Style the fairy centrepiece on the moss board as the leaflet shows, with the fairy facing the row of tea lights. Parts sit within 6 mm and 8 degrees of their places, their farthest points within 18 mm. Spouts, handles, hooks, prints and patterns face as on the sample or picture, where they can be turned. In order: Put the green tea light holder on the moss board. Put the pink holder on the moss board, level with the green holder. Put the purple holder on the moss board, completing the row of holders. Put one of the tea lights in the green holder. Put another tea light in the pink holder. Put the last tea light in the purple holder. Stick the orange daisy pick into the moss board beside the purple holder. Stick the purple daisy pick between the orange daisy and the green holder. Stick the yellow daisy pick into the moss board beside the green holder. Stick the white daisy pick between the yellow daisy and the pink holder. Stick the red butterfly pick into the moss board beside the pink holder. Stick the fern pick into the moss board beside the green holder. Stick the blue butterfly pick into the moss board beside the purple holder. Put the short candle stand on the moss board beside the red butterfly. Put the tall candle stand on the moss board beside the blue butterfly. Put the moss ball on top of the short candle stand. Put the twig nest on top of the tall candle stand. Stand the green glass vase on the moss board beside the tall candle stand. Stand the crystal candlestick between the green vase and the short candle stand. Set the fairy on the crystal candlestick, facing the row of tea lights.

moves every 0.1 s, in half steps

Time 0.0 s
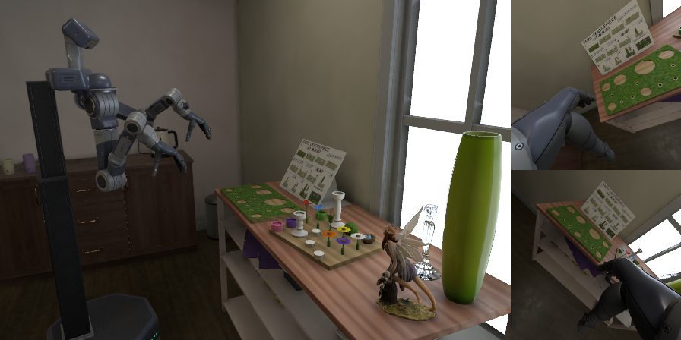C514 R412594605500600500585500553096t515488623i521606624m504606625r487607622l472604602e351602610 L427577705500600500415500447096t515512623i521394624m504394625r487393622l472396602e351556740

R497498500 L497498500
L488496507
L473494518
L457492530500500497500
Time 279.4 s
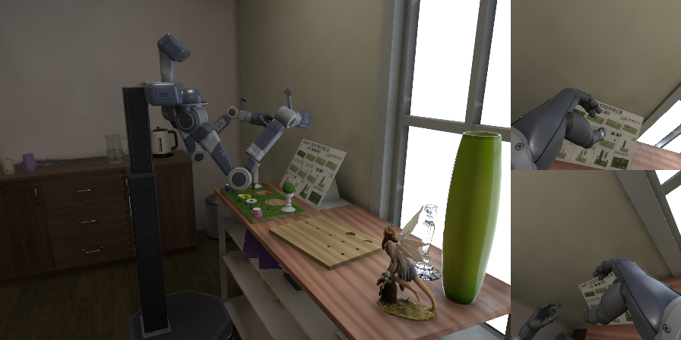C514 R546549665478520595597500523068t515505624i524587626m506588625r490541566l478539559e483600594 L525567736567542438429511431028t515474624i523432625m506431625r490459566l479461559e416605746

L552492479469494488500
L553492478473494490500
L553490478478496491500
L544492482486498495500
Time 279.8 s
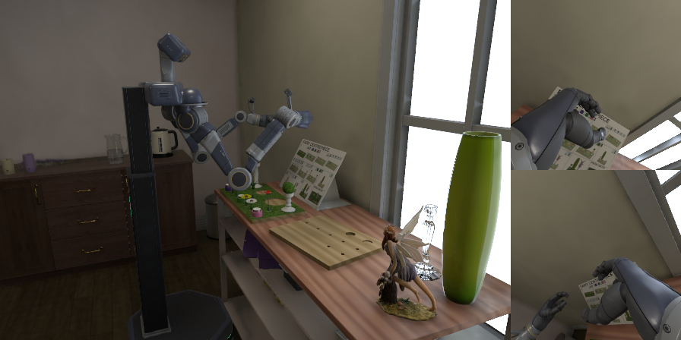C514 R546549665478520595597500523068t515505624i524587626m506588625r490541566l478539559e483600594 L538564731571523434432502427028t515474624i523432625m506431625r490459566l479461559e422604743

L532494486
L515496494499498498500
R497498500 L502496499
hold
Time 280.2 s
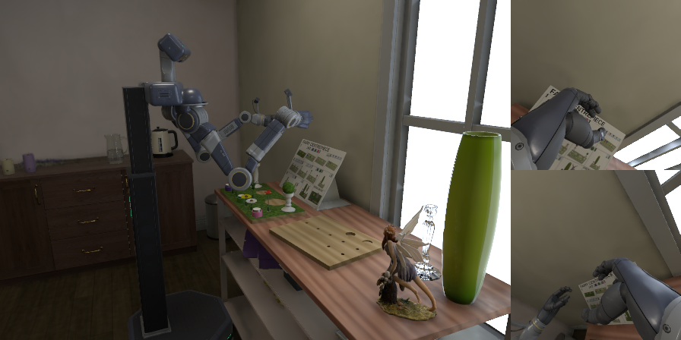C514 R546549665478520595597500523068t515505624i524587626m506588625r490541566l478539559e484600594 L543564729572521434432500426028t515474624i523432625m506431625r490459566l479461559e426603743

hold
hold
hold
B500497499
B501490496
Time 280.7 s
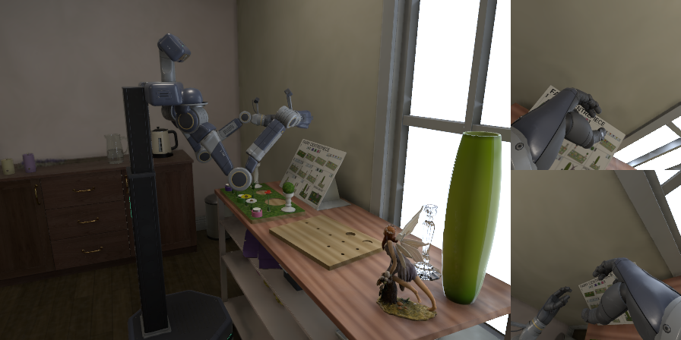C514 R546549665478521595597500523068t515505624i524587626m506588625r490541566l478539559e484600594 L543564729572521434432500426028t515474624i523432625m506431625r490459566l479461559e426603742

B501480492
B501469487
B502459483
B503451480
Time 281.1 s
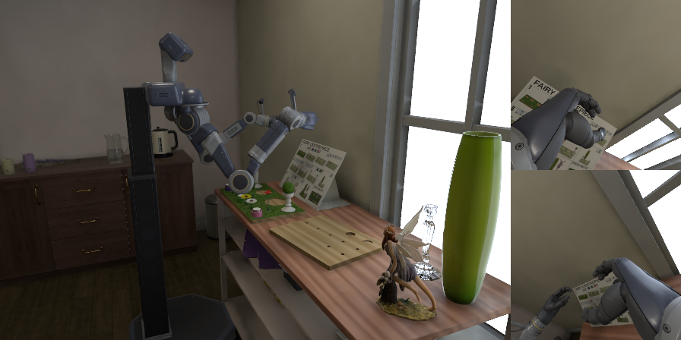C514 R551549649481521596598500519068t515505624i524587626m506588625r490541566l478539559e487600579 L550564713569520431430500429028t515474624i523432625m506431625r490459566l479461559e435603730

B502444478
B502440476
B502438475
B502438475
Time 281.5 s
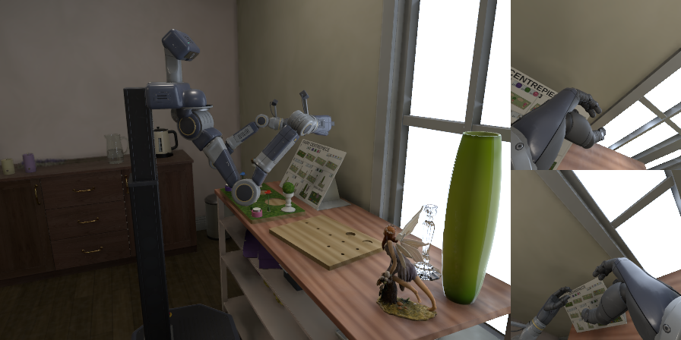C514 R561549613488520597599500512068t515505624i524587626m506588625r490541566l478539559e491600549 L565564677564521426425500434028t515474624i523432625m506431625r490459566l479461559e450603703

B502439475
B503442476
B503447478
B502454481
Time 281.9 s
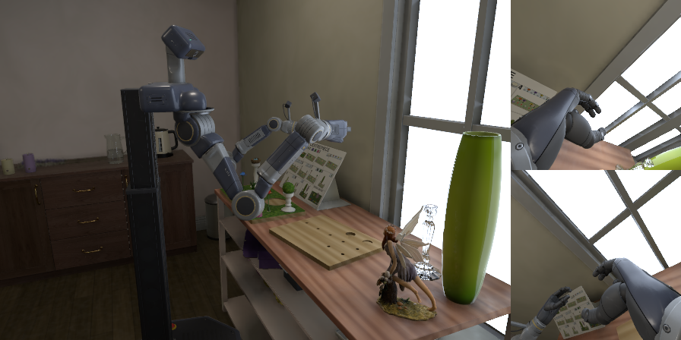C514 R568549576496520598600500505068t515505624i524587626m506588625r490541566l478539559e494600519 L577564640559521422420501440028t515474624i523432625m506431625r490459566l479461559e464603675

B501462485
B501471489
B501481493
B501492496
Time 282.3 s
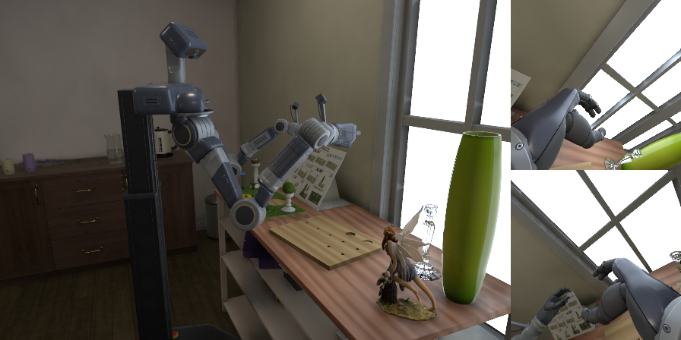C514 R570549558499520598600500501068t515505624i524587626m506588625r490541566l478539559e494600503 L581563621556521420418501443028t515474624i523432625m506431625r490459566l479461559e470603661

B502495497
B505487494
B510476490
B514465485
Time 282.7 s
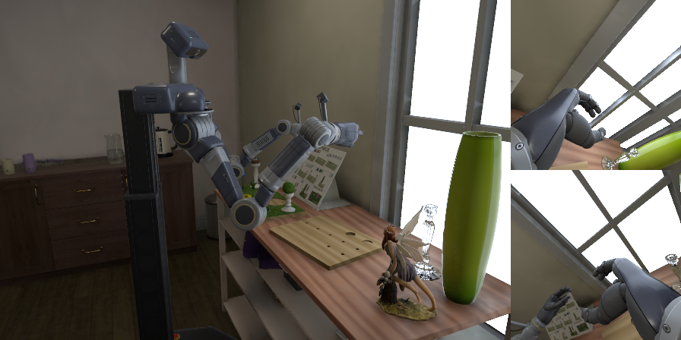C514 R572548553501521598600500499068t515505624i524587626m506588625r490541566l478539559e496600497 L584563616554520419417500444028t515474624i523432625m506431625r490459566l479461559e475603654

B517456481
B519449478
B521444476
B522441474
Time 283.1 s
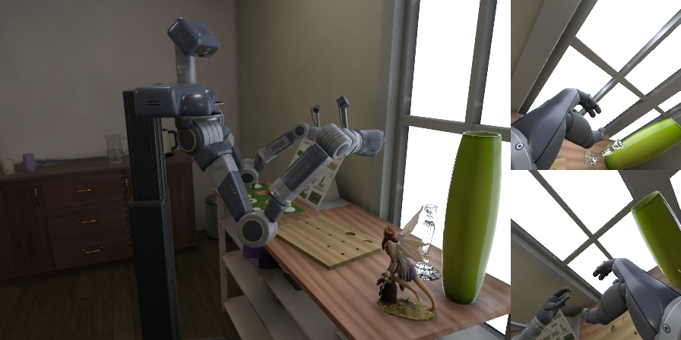C514 R583549520507520598600500492068t515505624i524587626m506588625r490541566l478539559e502600472 L599564582549521415413500450028t515474624i523432625m506431625r490459566l479461559e491603630

B523440474
B522441474
B521443475
B520447477
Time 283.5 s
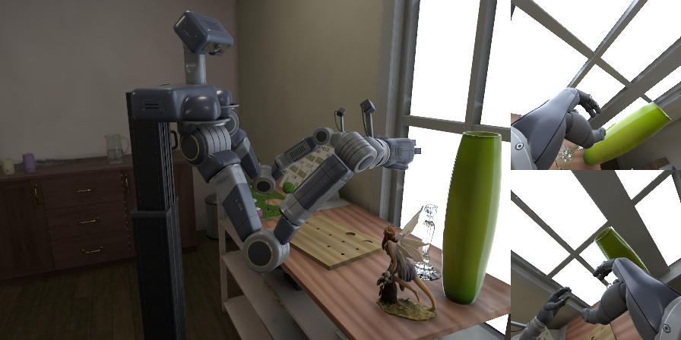C514 R591549483515520597599500484068t515505624i524587626m506588625r490541566l478539559e506600441 L612564544542521412410500457028t515474624i523432625m506431625r490459566l479461559e509603600

B518453480
B515461483
B512470486
B508480491
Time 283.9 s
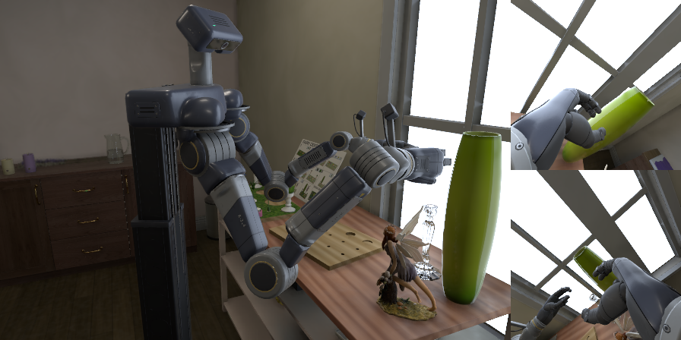C514 R595549457520520596598500479068t515505624i524587626m506588625r490541566l478539559e508600420 L619564516537521410407501462028t515474624i523432625m506431625r490459566l479461559e519603579

B504491496
hold
hold
hold
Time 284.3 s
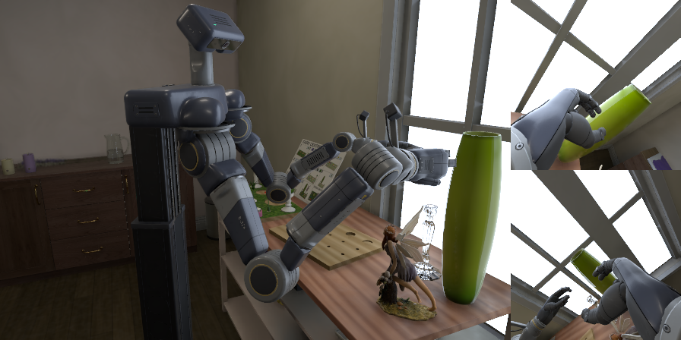C514 R595549455521521596598500479068t515505624i524587626m506588625r490541566l478539559e508600417 L620563514537521409407500463028t515474624i523432625m506431625r490459566l479461559e520603576

hold
hold
hold
hold
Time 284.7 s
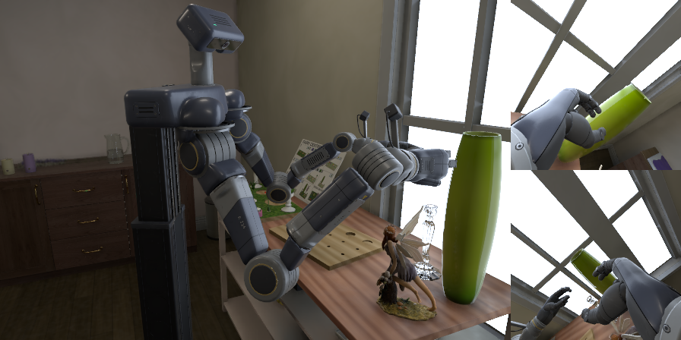C514 R595549454521520596598500478068t515505624i524587626m506588625r490541566l478539559e508600417 L620564513536521409407500463028t515474624i523432625m506431625r490459566l479461559e521603576

hold
hold
Lt500504501i501494501m500499500
Lt500520502i501476499m500486501r499501506l501501503
